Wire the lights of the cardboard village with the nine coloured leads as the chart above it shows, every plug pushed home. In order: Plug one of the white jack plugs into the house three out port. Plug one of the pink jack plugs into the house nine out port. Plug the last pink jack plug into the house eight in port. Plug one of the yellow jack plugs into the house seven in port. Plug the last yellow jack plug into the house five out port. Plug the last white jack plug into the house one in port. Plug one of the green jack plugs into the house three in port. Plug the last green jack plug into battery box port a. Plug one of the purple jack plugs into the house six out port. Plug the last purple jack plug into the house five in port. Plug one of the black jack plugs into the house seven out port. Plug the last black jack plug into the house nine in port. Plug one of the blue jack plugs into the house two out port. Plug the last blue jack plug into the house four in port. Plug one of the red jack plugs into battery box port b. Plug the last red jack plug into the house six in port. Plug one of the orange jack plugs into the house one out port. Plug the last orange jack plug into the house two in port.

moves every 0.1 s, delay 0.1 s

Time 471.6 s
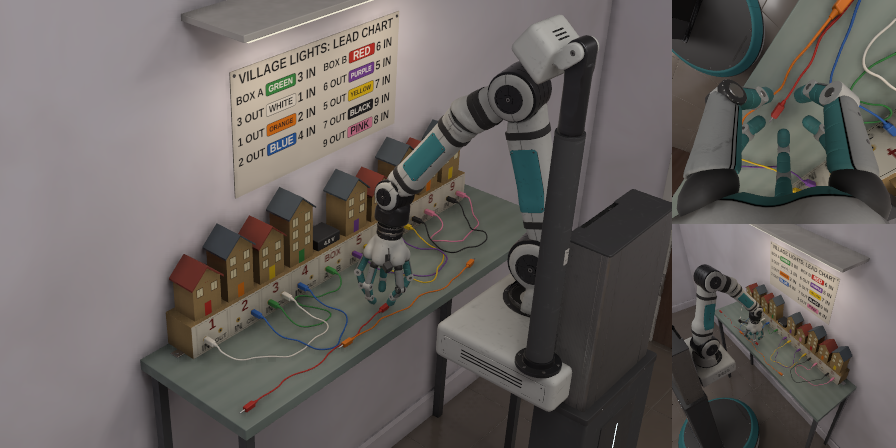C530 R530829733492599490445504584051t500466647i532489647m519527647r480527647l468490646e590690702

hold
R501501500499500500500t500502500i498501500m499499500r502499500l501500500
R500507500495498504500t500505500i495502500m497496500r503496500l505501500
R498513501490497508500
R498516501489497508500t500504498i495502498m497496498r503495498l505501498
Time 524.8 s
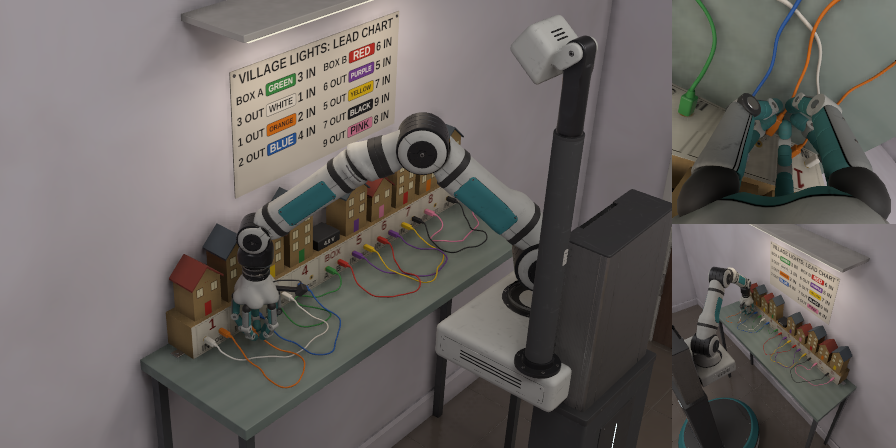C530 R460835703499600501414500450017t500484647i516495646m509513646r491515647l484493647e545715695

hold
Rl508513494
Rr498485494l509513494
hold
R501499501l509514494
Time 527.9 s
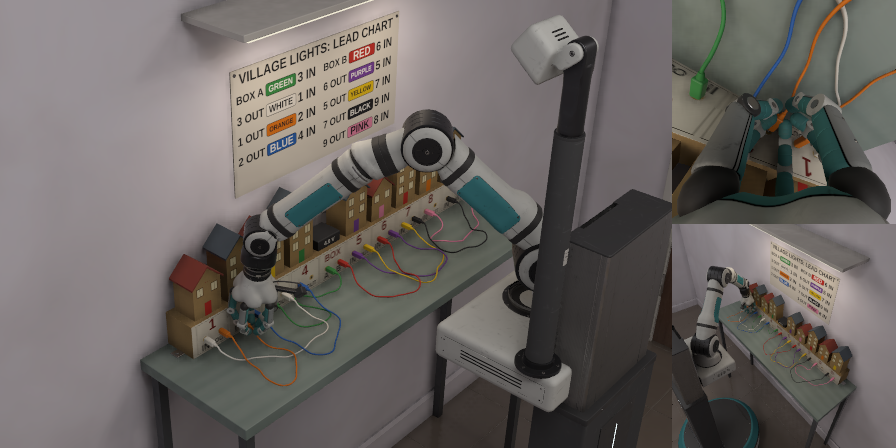C530 R456834707487598512414495449016t500484647i516494647m509513646r493514646l485493646e547713694

R496498505507500508500i498501499r491479492l507521492
R496498505506500507500r490479493
R496498504504500506500r489479493l505522493
R495497505503500504500i496501498r488479493l504522493
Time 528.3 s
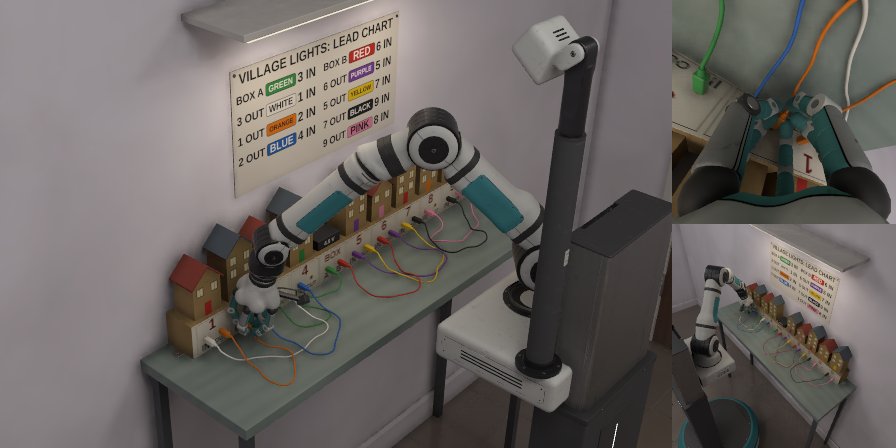C530 R455834708477595521415491449015t500484647i517495647m509513646r494513645l488493645e549711692

R495496505i496502498r487479493l503523493
Ri495502498r486479493
Rl503524493
Rr486479493
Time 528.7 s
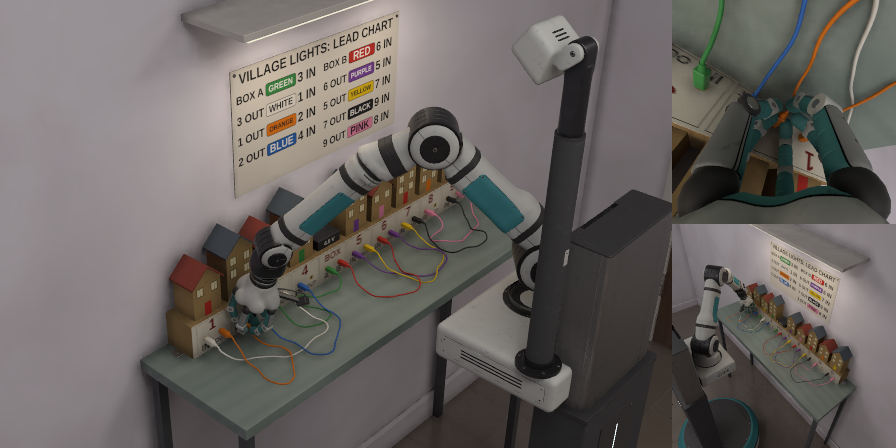C530 R454834708475594523415490448016t500484647i517495647m509513646r493514646l487493646e549710692

Rl502524492
R499498502t500497500i498500499m502502501r483481493l499524493
R504499498t500494499i502499498m504505500r480484493l494523492
R507499495t500491500i507497499m506508500r478488493l490521493
R508498495t500489500i514496500m507509500r477491493l488519493
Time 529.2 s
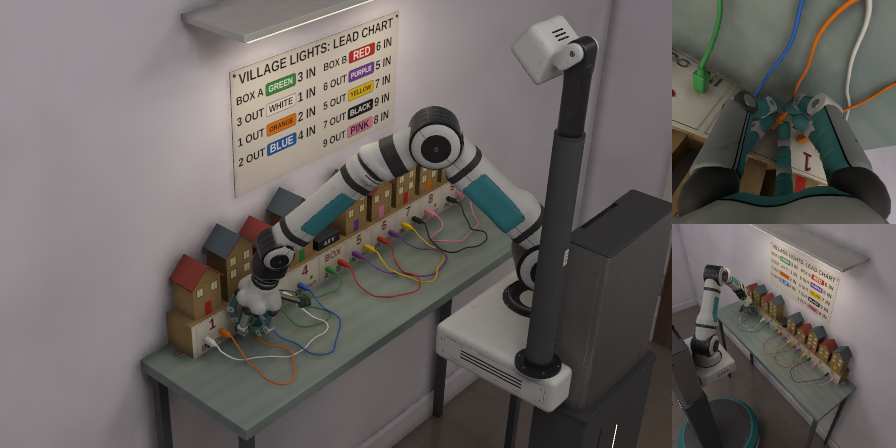C530 R456834707475594523415490448025t500480646i515495645m512516646r487516647l480495646e550710691

R507497495t500489500i518494500m507510500r479494493l487515493
R506495495t500492500i514496501r481493494l489515494
R507492496i506498501r487493495l493513495
R507487498r493492496l498510496
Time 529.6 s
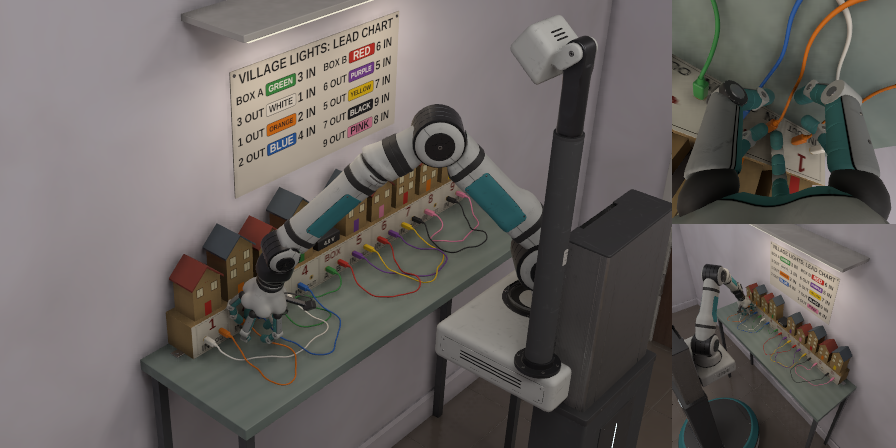C530 R458834705474594523415489448052t500468647i533490645m519526646r466518643l463506642e552708690

R509483500i499500501r507503502l504491503
R510480503r511505504l506487505
R510482505r511505504l505488505
Rr508504502l504492502
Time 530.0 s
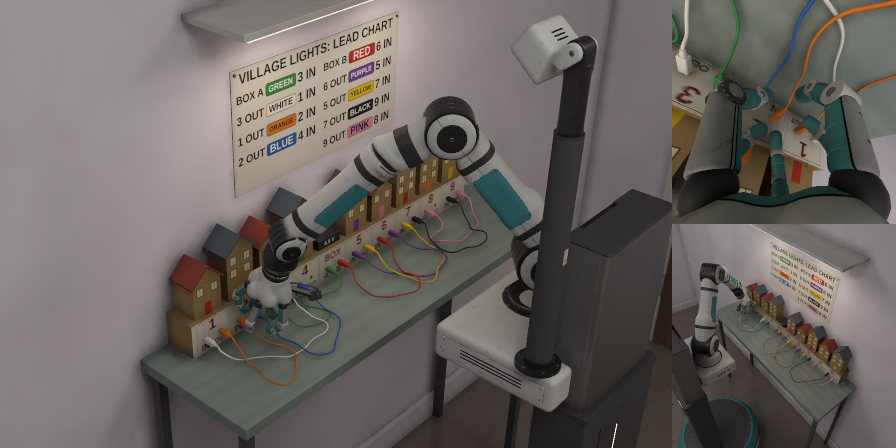C530 R461827705474594523415489448052t500467647i533489646m520527646r472522645l465497645e557704690

R502497501r507504501l503495501
hold
hold
Rl500499500
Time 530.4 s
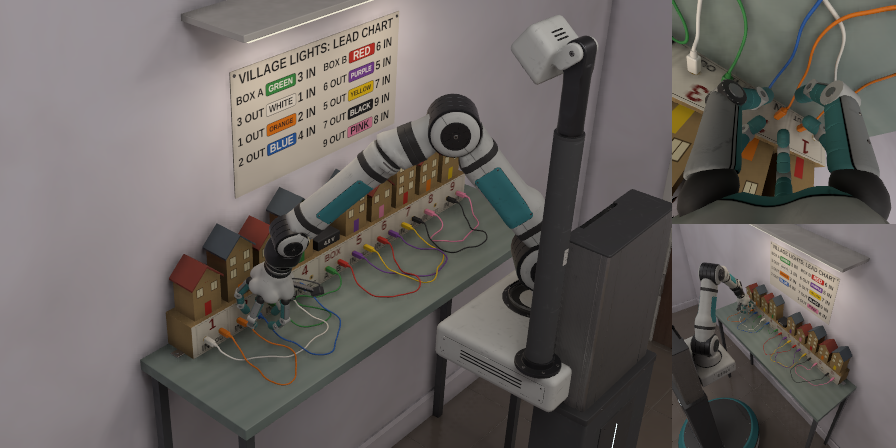C530 R462825706474594523415489448051t500467647i532489646m520527646r480527647l468490647e559703690

hold
R502498499
hold
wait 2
R506489496t500497500i502499500m502503500r498502500l497499500
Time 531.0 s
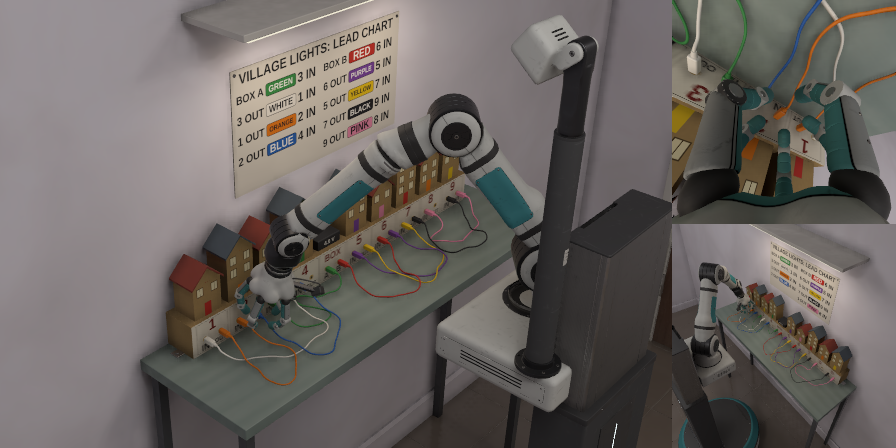C530 R462825706474594523415489448051t500467647i532489646m520527646r480527647l468490647e559703690

R511477492t500493500i506498500m504505500r496505500l494498500
R517463489500501501500t500490500i509497500m506508500r494508500l491497500
R523456490500502501500t500489500i511497500m507509500r494509500l489497500
R528455500499505502500t500489500i511497500m507509500r493510500l489496500
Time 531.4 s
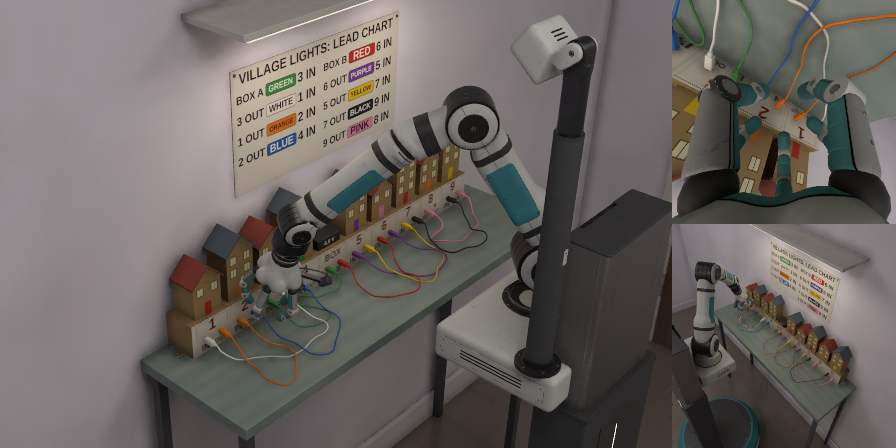C530 R467814702473593524415488449066t500458647i539487647m524533646r476533647l462487647e566698689

R532459513498509503500t500490500i510497500m506509500r494509500l490497500
R534466527497511504500
R535472535497513505500
R535475537497514506500
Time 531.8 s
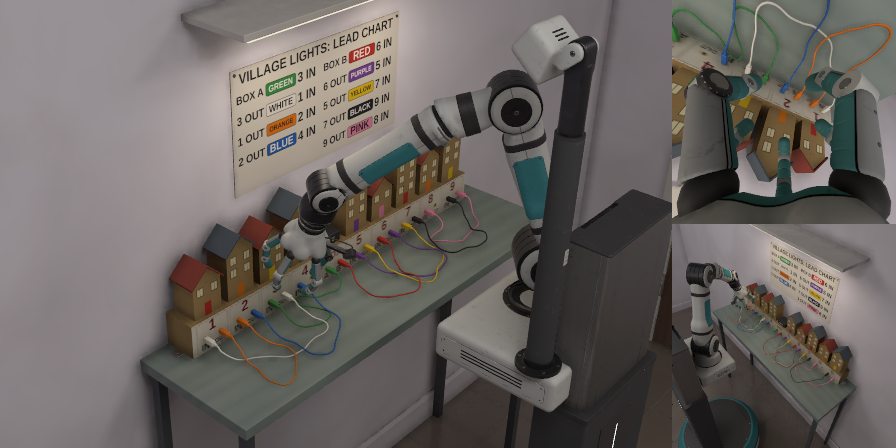C530 R481798709471593524410482461088t500447647i549484647m530542646r470542647l451484647e586690690

R535475537498514506500
R535475537498514505500
R535475537497514505500
R535475537497514506500
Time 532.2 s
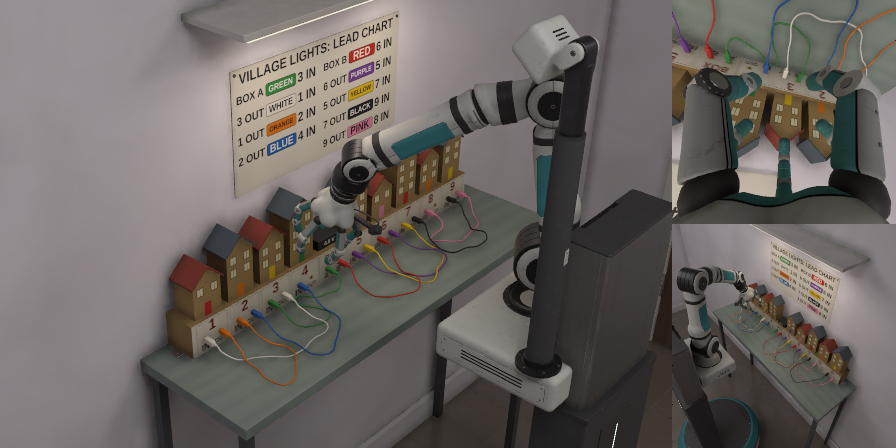C530 R495787725468591527406472482090t500447647i550484647m531543646r469543647l450484647e604687690

R534476536498514505500
R527480530499511504500
R520485522499508503500
R513490515499506502500
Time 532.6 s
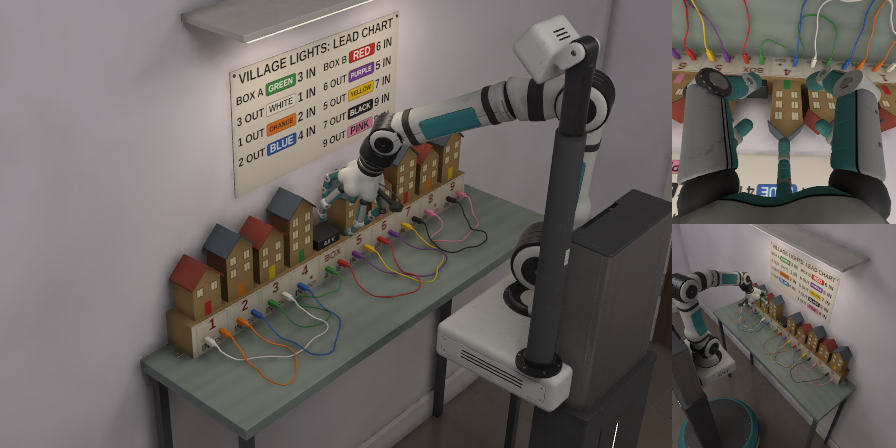C530 R508778739466589529407464500090t500447647i550484647m531543646r469543647l450484647e618688686

R509494510500504501500
R505497505
hold
hold
